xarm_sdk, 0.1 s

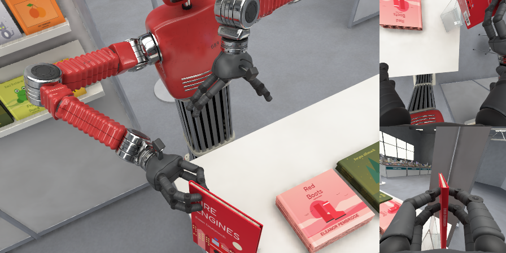R 684 -267 276, 92 39 2, 38 -90 21, 4, tips 19 -8 145, 18 11 146, -18 10 145, -18 -10 145. L 508 -98 303, 20 -24 -95, -3 -97 24, 126, tips 18 101 127, 18 -102 128, -18 -101 129, -18 102 129. Camera 972 -319 842, -64 15 -75, 40 90 -16
right.set_servo_cartesian([684.4, -267.5, 276.5, 83.5, -78.0, 119.6])
right.set_gripper_position(25)
right.move_thumb(18.7, -8.3, 144.9)
right.move_index(18.4, 11.5, 145.8)
right.move_middle(-18.4, 10.3, 145.3)
right.move_ring(-18.4, -9.5, 144.7)
left.set_servo_cartesian([508.1, -98.5, 302.9, 165.9, -11.7, 1.0])
left.set_gripper_position(850)
left.move_thumb(18.4, 100.7, 127.4)
left.move_index(18.4, -102.5, 128.4)
left.move_middle(-18.4, -101.1, 129.4)
left.move_ring(-18.4, 102.1, 128.6)

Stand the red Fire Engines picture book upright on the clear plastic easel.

right.set_servo_cartesian([687.5, -261.9, 257.9, 87.0, -78.6, 116.1])
right.set_gripper_position(0)
right.move_thumb(18.6, 21.2, 125.5)
right.move_index(18.4, -33.3, 110.8)
right.move_middle(-18.4, -33.2, 112.2)
right.move_ring(-18.4, 31.7, 114.4)
left.set_servo_cartesian([507.6, -98.4, 303.1, 165.8, -11.7, 1.0])
left.move_thumb(18.4, 100.9, 127.2)
left.move_index(18.4, -102.6, 128.3)
left.move_middle(-18.4, -101.9, 128.2)
left.move_ring(-18.4, 102.4, 128.5)
